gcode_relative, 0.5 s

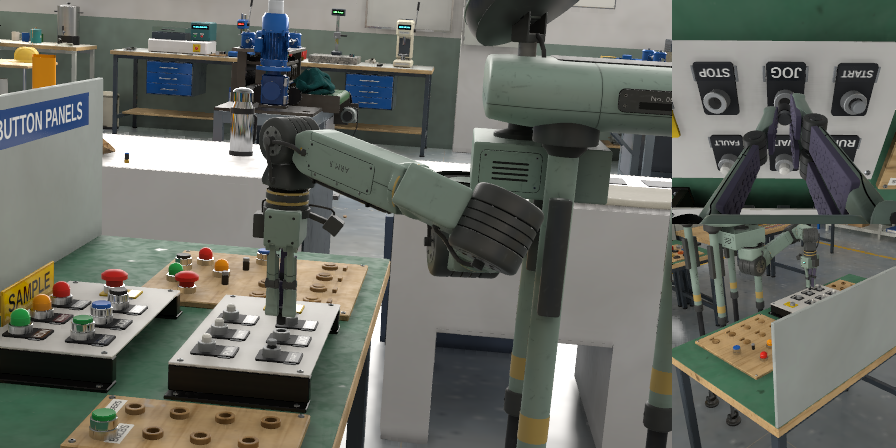R 491 150 94, 0 0 -100, 0 100 0, 11. Base. Camera 253 1642 532, 11 -97 -20, -99 -12 6

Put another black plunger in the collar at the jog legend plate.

G91 G1 X-1.6 Y0.2 Z-5.3 A0.0 B0.0 C0.0 S0.3
